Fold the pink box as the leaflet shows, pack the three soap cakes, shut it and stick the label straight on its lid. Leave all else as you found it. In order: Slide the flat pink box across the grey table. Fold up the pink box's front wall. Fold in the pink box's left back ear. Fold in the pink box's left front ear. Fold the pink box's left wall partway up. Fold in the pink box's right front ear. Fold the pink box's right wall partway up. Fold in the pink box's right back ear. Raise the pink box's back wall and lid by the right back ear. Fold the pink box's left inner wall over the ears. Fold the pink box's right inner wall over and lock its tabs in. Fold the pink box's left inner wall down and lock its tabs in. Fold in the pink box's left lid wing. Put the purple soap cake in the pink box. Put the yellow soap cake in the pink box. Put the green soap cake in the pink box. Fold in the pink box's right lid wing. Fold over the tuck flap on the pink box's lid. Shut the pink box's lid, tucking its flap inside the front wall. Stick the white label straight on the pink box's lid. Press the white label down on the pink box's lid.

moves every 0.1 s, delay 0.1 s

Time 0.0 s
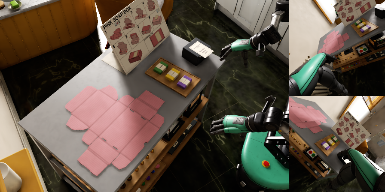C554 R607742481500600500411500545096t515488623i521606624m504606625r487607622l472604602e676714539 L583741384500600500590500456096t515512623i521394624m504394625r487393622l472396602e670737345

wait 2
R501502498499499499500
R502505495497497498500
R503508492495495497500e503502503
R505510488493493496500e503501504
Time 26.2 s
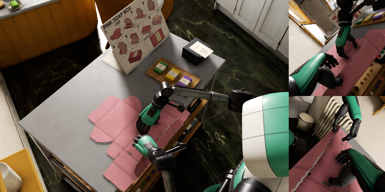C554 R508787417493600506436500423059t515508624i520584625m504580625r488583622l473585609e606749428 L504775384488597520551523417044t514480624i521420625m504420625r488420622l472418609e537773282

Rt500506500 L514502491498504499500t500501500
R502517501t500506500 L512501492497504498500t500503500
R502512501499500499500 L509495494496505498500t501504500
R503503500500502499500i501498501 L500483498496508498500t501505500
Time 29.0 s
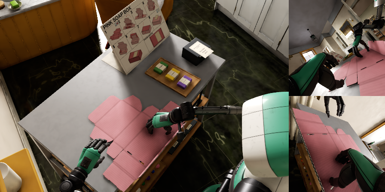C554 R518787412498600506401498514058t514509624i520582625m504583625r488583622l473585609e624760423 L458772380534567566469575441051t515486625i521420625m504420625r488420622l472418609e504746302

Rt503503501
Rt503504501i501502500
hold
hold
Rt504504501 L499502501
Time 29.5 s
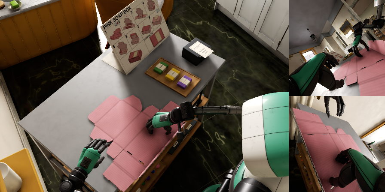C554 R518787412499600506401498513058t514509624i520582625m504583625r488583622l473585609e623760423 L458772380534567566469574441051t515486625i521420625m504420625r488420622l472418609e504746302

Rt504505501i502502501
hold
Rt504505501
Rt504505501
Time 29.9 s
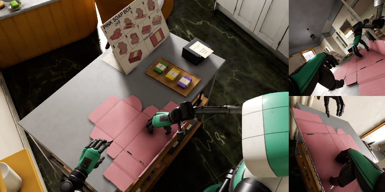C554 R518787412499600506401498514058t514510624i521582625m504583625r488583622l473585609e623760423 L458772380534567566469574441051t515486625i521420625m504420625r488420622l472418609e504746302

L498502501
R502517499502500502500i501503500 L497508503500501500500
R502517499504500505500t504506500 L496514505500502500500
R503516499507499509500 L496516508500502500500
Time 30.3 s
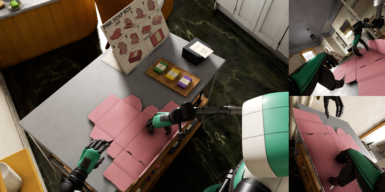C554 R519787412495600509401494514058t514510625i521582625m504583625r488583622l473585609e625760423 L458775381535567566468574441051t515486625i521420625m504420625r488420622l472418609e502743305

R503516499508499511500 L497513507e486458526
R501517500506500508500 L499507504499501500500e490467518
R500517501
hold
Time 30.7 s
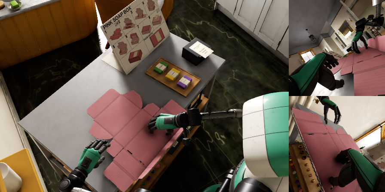C554 R519786411485597517402482513058t514510624i521583625m504583625r488583622l473585609e630761421 L458778383536567565467574442051t515486625i521420625m504420625r488420622l472418609e499731312

Rt505506500
hold
hold
hold
Rt505507501
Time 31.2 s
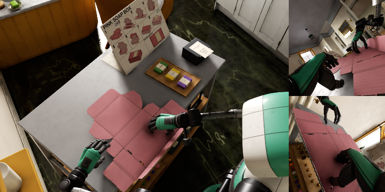C554 R519786411485597517402483513058t514510624i521583625m504583625r488583622l473585609e630761421 L458778383536567565467574442051t515486625i521420625m504420625r488420622l472418609e498731312

Ri500502501
Rt506507501
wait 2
R499517502503500503500 L500504505e503509498
R500516502505500505500i501503500
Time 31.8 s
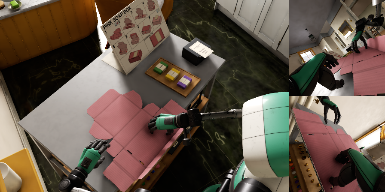C554 R519786411484597517402482512058t514510625i521582626m504583625r488583622l473585609e631761421 L458778383536567565467574442051t515486625i521420625m504420625r488420622l472418609e499732312

R500516502504500504500t506508500
Ri500503499 L498501502
Rt506507500
hold
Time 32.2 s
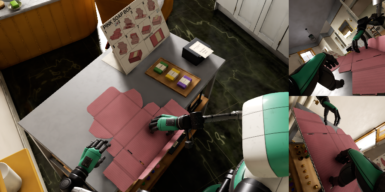C554 R520786411480596521403477511057t515511625i521583625m504583625r488583622l473585609e633762421 L459779383536567565467574442051t515486625i521420625m504420625r488420622l472418609e499733312

L500502504
R498516504 L508504517
R498517504499500499500 L516506529
R498517505497500495500 L515504525
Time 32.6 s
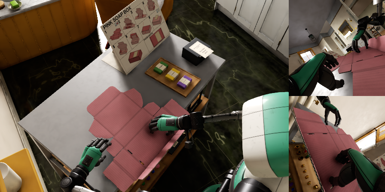C554 R520786411480596521403477511058t515511624i521584625m504583625r488583622l473585609e633762421 L461779388536567565467574442051t515486625i521420625m504420625r488420622l472418609e503740312

R497518505494500491500 L508499516499501500500
R496518505491500489500t506506500i500500501 L503497507498502500500
R497518504490500488500 L502495506498503501500
R498518503492500490500 L504493510495503503500t500498500
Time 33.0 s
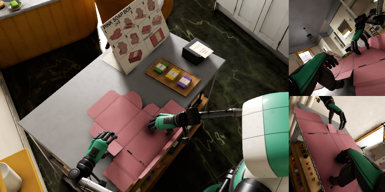C554 R519787412492599512401491512058t515511624i521584625m504583625r488583622l473585609e626760423 L465778393537569563465573441052t515488624i521420625m504420625r488420622l472418609e505742312

R499518502494500493500 L509490515492503505500
R500517501497500496500 L514491520489503507500t500497500
Ri500500501 L517493523487504508500
L518500525486503509500t501496500e501497507
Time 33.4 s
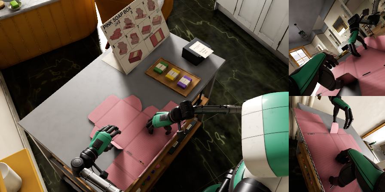C554 R519787412500600505401500512058t515511624i521584625m504583625r488583622l473585609e623759423 L469775398534577553458563435053t514488625i521420625m504420625r488420622l472418609e506744313

L518506524486503510500
L516512522487503509500
L513516519489503508500t501496499
Ri500500499 L508513513493502505500
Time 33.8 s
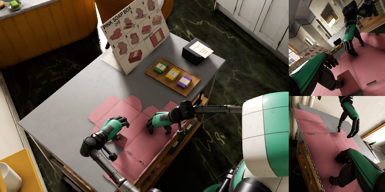C554 R519787412500600505401499512057t515511624i521583626m504583625r488583622l473585609e623759423 L478778408524592532446540426051t515487625i521420625m504420625r488420622l472418609e507741319

Rt505506501 L503508506496501502500
hold
Ri500499500 Lt500500501
L499502501t500501500
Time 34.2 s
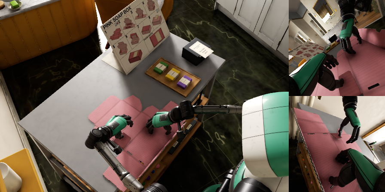C554 R519787412501600505401500512057t515511625i521584625m504583625r488583622l473585609e623759423 L479780410521594527443534425048t515483624i521420625m504420625r488420622l472418609e508741320

Ri500499501
Lt500502500
Ri500498501
Rt504506500 Lt500502501
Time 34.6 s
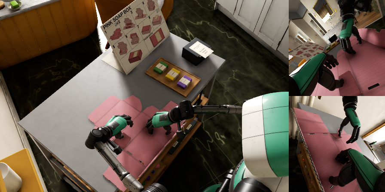C554 R519787412501600505401500512057t515511625i521583626m504583625r488583622l473585609e623759423 L479780410521594527443534425049t515484624i521420625m504420625r488420622l472418609e508741320

R502517500500500499500 L499502501t500502501
hold
Ri500498500 Lt500502500
hold
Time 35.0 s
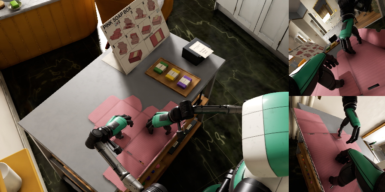C554 R519787412500600505401500512057t515511625i521583626m504583625r488583622l473585609e623759423 L480780410521594527443534425051t515486625i521420625m504420625r488420622l472418609e508741320

hold
Rt504506500 L499494501500499500500t500507500i500494500m500495500r500494500l500494500
Rt504506499i500498500 L499484500500498500500t500514499i500489500m500489500r500489500l501492500
L499474494502498500500t500521498i500484500m500484500r500484500l501489498
L500469486504497500500t501523497i500483500m500482500r500483500l500488495
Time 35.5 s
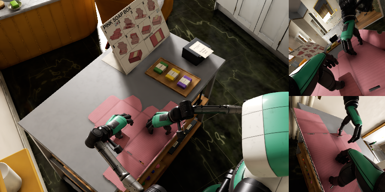C554 R519787412500600505401500512058t515510624i521583625m504583625r488583622l473585609e623759423 L479775409520594528445534424068t515496624i521413626m504413625r488412622l473410609e507743317

L501472468508495500500t500515498i500487499m500484500r500485500l499488494
L503479451512494501500t500506500i500493499r500490500
Ri500497500 L507486439515494501500t500499501i500496499l499492496
Rt503507501 L512490435515495501500i500497499
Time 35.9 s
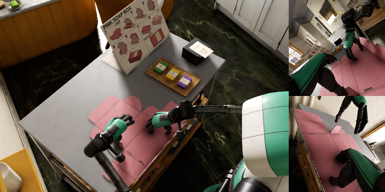C554 R519787412500600505401499512058t515510624i521583625m504583625r488583622l473585609e623759423 L480763394515589542450544426096t515515622i521397625m504395625r487394622l473401605e511756294

L522493437513495501500
L530496441512495501500
L534506448510496501500
L532516457507498501500
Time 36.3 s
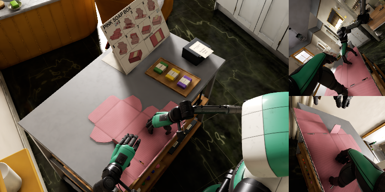C554 R519787412500600505401500512058t515510624i521583625m504583625r488583622l473585609e623759423 L491760367508580560454556431096t515512623i521398625m504394625r487394622l472396602e529766267

L524521472503499500500
L516521486
Ri500496501 L507515495500500499500
hold
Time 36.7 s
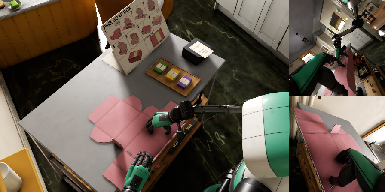C554 R519787412501600505401500513058t515511624i521584625m504583625r488583622l473585609e623759423 L501767357506577564455559433096t515512623i521398625m504394625r487394622l472396602e542768258

hold
hold
L505513504
L511525508
